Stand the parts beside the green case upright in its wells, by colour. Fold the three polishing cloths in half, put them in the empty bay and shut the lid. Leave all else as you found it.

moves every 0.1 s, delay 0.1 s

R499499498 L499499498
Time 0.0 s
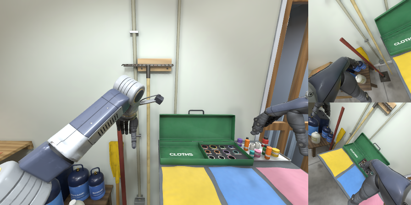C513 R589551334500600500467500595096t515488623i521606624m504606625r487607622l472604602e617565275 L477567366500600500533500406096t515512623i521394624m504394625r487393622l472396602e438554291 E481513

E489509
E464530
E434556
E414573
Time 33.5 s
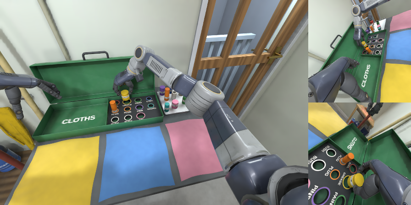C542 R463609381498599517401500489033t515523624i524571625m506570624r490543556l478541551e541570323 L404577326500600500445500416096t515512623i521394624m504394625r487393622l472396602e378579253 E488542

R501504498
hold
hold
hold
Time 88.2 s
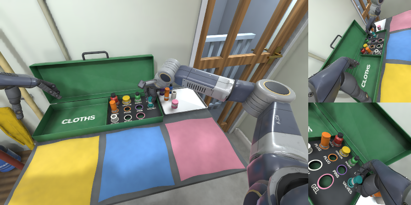C542 R497610373500600500448500585017t515529624i524562625m506559625r490543556l478542551e582563317 L404577326500600500445500416096t515512623i521394624m504394625r487393622l472396602e378579253 E488542

R501504499t500516495
R501503499
R501503499
R500504499
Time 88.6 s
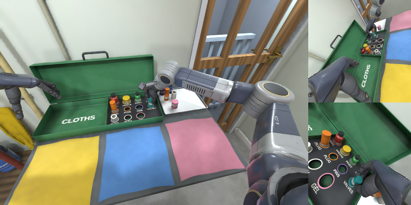C542 R497612373500600500448500585017t515529624i524562625m506560625r490543556l478542551e582564317 L404577326500600500445500416096t515512623i521394624m504394625r487393622l472396602e378579253 E488542

R500504499
R501504499
R501504499
R501503499e500500500
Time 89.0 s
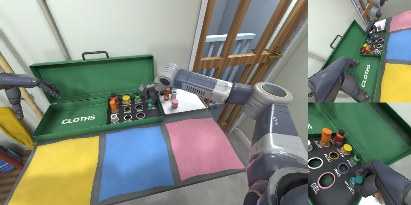C542 R497614373500600500448500585017t515529624i524562625m506560625r490543556l478542551e582565317 L404577326500600500445500416096t515512623i521394624m504394625r487393622l472396602e378579253 E488542

R501502499e498499501
R501501499e498499501
R500501499
R500501499
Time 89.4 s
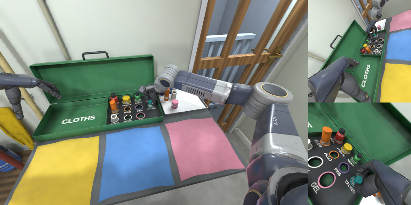C542 R497615373500600500448500585017t515529624i524562625m506560625r490543556l478542551e582565317 L404577326500600500445500416096t515512623i521394624m504394625r487393622l472396602e378579253 E488542

hold
hold
Rt500508498i499496499m500495498
Rt500499500i500499500m500499500
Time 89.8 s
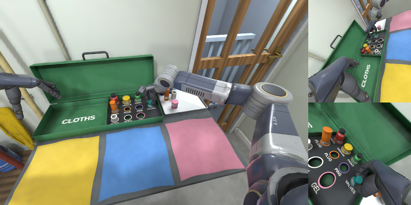C542 R497616373500600500448500585018t515529624i524562625m506560625r490543556l478542551e582565317 L404577326500600500445500416096t515512623i521394624m504394625r487393622l472396602e378579253 E488542

Rt500499500i500502500m500502500
Rt500498500i500503500m500503500
Rt500497500i500504500m500504500
Rt500495500i500505500m500508500r500499502l500499501
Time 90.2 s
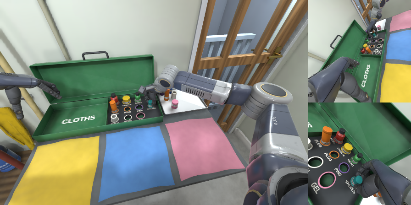C542 R497616373500600500448500585023t514526624i524565625m506563625r490543556l478542551e582565317 L404577326500600500445500416096t515512623i521394624m504394625r487393622l472396602e378579253 E488542

Rt500497500r500500504l501497503
R501499499t501500500m500505500r500499503l501498505
Ri500501500r500498506l501499503
Rl500500502
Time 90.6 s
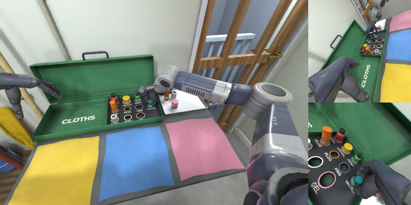C542 R497616373500600500448500585031t515524624i524569625m506570625r490541561l479539555e582565317 L404577326500600500445500416096t515512623i521394624m504394625r487393622l472396602e378579253 E488542

Rr500500503l500500502
Rr500500502
Rr500500502l501500502
hold
Rr500500501l500500502
R501497499t500502500m500499500
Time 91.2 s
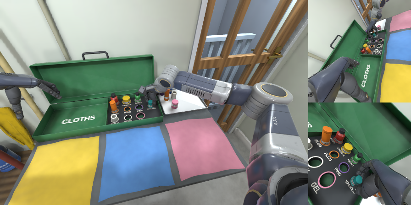C542 R497616373500600500448500585031t515524624i524569625m506570625r490541565l479539558e582565316 L404577326500600500445500416096t515512623i521394624m504394625r487393622l472396602e378579253 E488542

R501494499t500507499i499498500m500497499r500500499l500501500
R501487499t500502500i499500500m500499500r500500501l501500501
R500479499t500505499i500497500m500497499r500500499l501500499
R501471500t500497500i501500500m500500501r500500501l500500501
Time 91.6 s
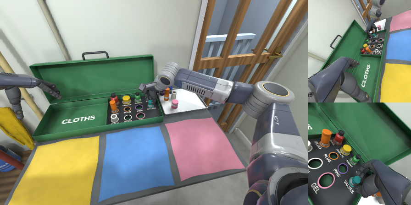C542 R497610373500600500448500585025t515528624i523568625m506568625r490540566l479539559e582563316 L404577326500600500445500416096t515512623i521394624m504394625r487393622l472396602e378579253 E488542

R504466502e498483500
R510470508t500496501l500500501e500485499
R520481518500501500500m500501500e503494498
R527492525500502500500e504500498
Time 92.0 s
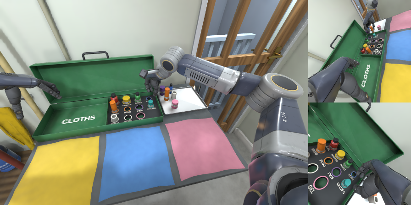C542 R501598378500600500448500586028t515525624i524568625m506568626r490541566l478539560e583557316 L404577326501600500445500416096t515512623i521394624m504394625r487393622l472396602e378579253 E488542

R529497530500503500500
R529499532500503500500
R529500533500502500500
R528500533500502500500
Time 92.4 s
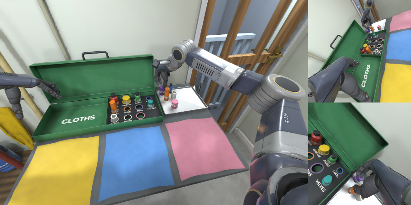C542 R514598392500600500452501587029t515525624i524568625m506569626r490541566l478539560e583559316 L404576326500600500445500416096t515512623i521394624m504394625r487393622l472396602e378579253 E488542

R528499532501503500500e491502505
R526504529501503500500e492502503
R521512523
R513518515500501500500
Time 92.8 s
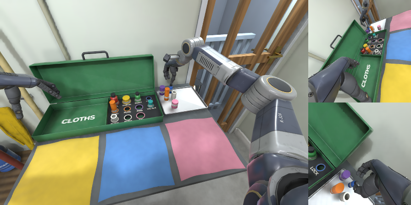C542 R525600405500600500454500589029t515525624i524568625m506569626r490541566l478539560e580561317 L404576326500600500445500416096t515512623i521394624m504394625r487393622l472396602e378579253 E488542

R506522506
R502521500
R500514498
R500507499
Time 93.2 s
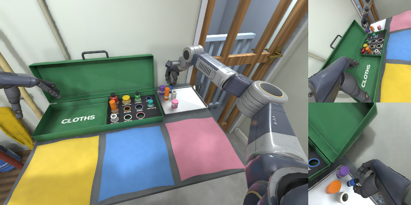C542 R526608407500600499455501589029t515525624i524568625m506569626r490541566l478539560e580566318 L404576326500600500445500416096t515512623i521394624m504394625r487393622l472396602e378579253 E488542

R501503499
hold
hold
Rt500505500i500497500m500495500
Rt500506500i500496500
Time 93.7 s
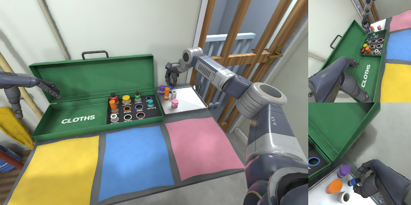C542 R526609407500600500455501589027t515526625i524568625m506568626r490541566l478539560e580566318 L404576326500600500445500416096t515512623i521394624m504394625r487393622l472396602e378579253 E488542

Ri500496500m500494500
Rt500505500i500496500m500494500
Rt500504500i500496500m500494500
Rt500504500i500496500m500494500
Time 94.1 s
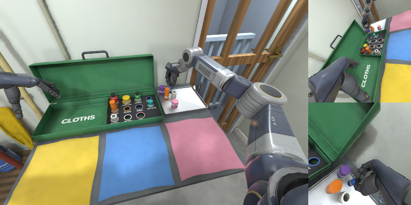C542 R526609407500600500455501589014t515533625i524562625m506560626r490541566l478539560e580566318 L404576326500600500445500416096t515512623i521394624m504394625r487393622l472396602e378579253 E488542

Rt500505500i500496500m500494500
Rt499501499i500496500m500497499
Rt499500499i500495500m500500499
Ri499495500
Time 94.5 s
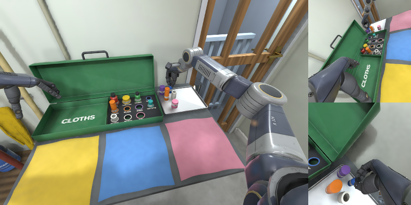C542 R526609407500600500455500589010t515533624i524558625m506557626r490541566l478539560e580566318 L404576326500600500445500416096t515512623i521394624m504394625r487393622l472396602e378579253 E488542

Rt500506499i499499500m500497499
Rt502513497i499498499m500493498r500500497l501500498
Rt502515496i499497498
Ri499495498m500493497r500500497l501500497
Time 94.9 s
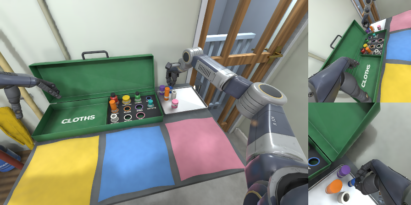C542 R526609407500600500455500589007t515535624i524558626m507556626r490541564l479539558e580566318 L404576326500600500445500416096t515512623i521394624m504394625r487393622l472396602e378579253 E488542

Ri499494497m499492496r500500497l501500497
Rr500500497
Rt501513496r500500497l500500498
R500498499r500500497l500500498
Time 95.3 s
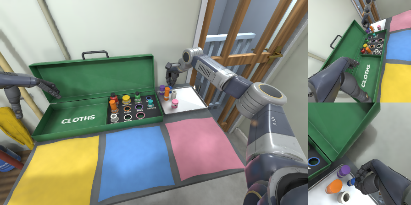C542 R526609407500600500455501589006t515535624i524558625m506555625r490540561l479539555e580566318 L404576326500600500445500416096t515512623i521394624m504394625r487393622l472396602e378579253 E488542

R500495499
R500491499m500493497r500501497l500501498
R501483498
R501475498e496486502
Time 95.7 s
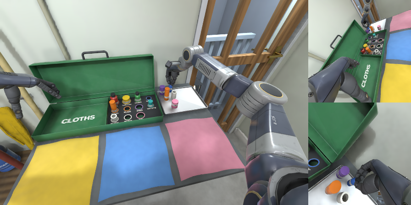C542 R526605407500600500455500589006t516535624i524558625m506555625r490541558l479540553e579564318 L404576326500600500445500416096t515512623i521394624m504394625r487393622l472396602e378579253 E488542

R501466499r500501499l500501499e494480502
R499461498e492479502
R494464493500502500500i498493498l500501499
R489472487500504500500t501514496r499501499
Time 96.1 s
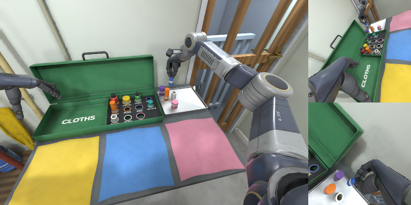C542 R525591406500600500456500590006t516535624i524558625m506555625r490542557l478541552e578556318 L404577326500600500445500416096t515512623i521394624m504394625r487393622l472396602e378579253 E488542

R481484479500506500500
R475494472500509500500t501515495i498492497m499492496
R471499469500510500500m499491496e500489498
R470499469500510500500t501516494i498491497e496487499
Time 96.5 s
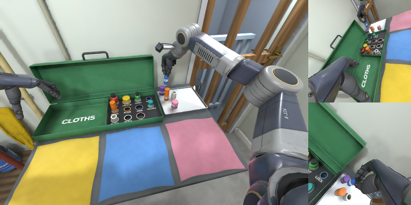C542 R515587395500600500468500595006t516536624i524558625m505555625r490542556l478542551e579551316 L404577326500600500445500416096t515512623i521394624m504394625r487393622l472396602e378579253 E488542

R468499473500510501500e489489502
R467500479500510501500e480491506
R466503490500510500500t500516494e470495509
R468507500500509500500e466499510
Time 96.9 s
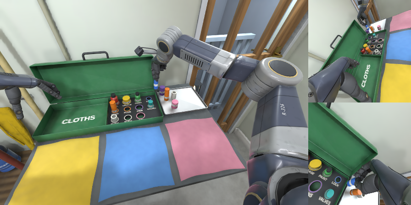C542 R500587387500600500483500599006t516536624i523558625m505555625r490542556l478542551e572547319 L404577326500600500445500416096t515512623i521394624m504394625r487393622l472396602e378579253 E488542

R478519503500506500500t500513495i499492497m500493496
R490530501t500511497i499493498m501494497r500501499
R498531499500501500500
R501525499
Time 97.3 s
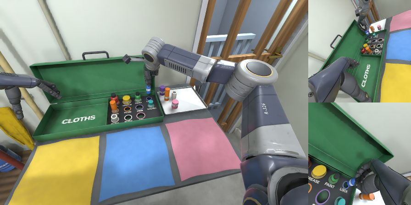C542 R494598387500600500489500599006t516535625i524557625m506555625r490543556l478542551e566552321 L404577326501600500445500416096t515512623i521394624m504394625r487393622l472396602e378579253 E488542

R501517499t500512496i499494498
R501510499e499504501
R501504499t500513496e499499500
Rm499493497
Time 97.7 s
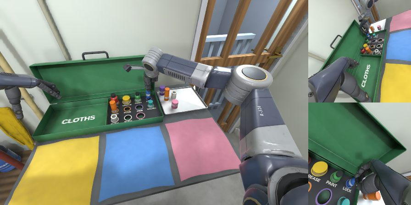C542 R493604388500600500489500599006t516535625i524557625m507555625r490543556l478542551e566554321 L404577326500600500445500416096t515512623i521394624m504394625r487393622l472396602e378579253 E488542

R501499499t500514495
Rm499493496
Ri498493497
Rt500514495m500492496
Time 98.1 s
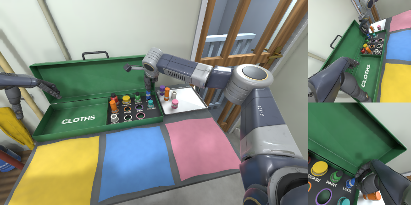C542 R493604388500600500489500599006t516535624i524557625m506555625r490543556l478542551e566554321 L404577326500600500445500416096t515512623i521394624m504394625r487393622l472396602e378579253 E488542

hold
hold
R501500499501500500500t500515495
R501500499502500499500
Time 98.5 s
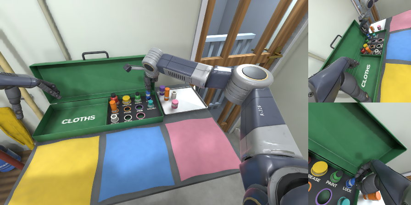C542 R493604388500600501489499599006t516535624i524557625m507555625r490543556l478542551e566554321 L404577326500600500445500416096t515512623i521394624m504394625r487393622l472396602e378579253 E488542

R502501499502500499500
R502502499t500516495m499491496
R502504499i498492497
R501504499t500516494
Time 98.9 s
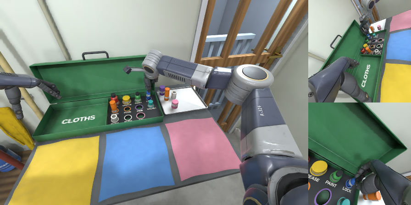C542 R494605388501600502489498599006t515535624i524557625m506555625r490543556l478542551e566554321 L404577326500600500445500416096t515512623i521394624m504394625r487393622l472396602e378579253 E488542

R501504499t500517494m499491495
R501504499
R501504499
R501504499
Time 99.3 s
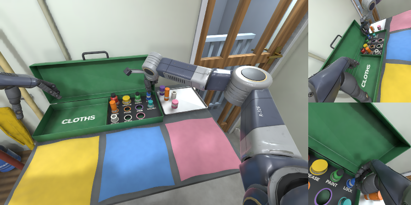C542 R494607388501600502489498599006t515536624i524557625m506555625r490543556l478542551e566555321 L404577326500600500445500416096t515512623i521394624m504394625r487393622l472396602e378579253 E488542

R501504499
R501504499
R500504499
hold
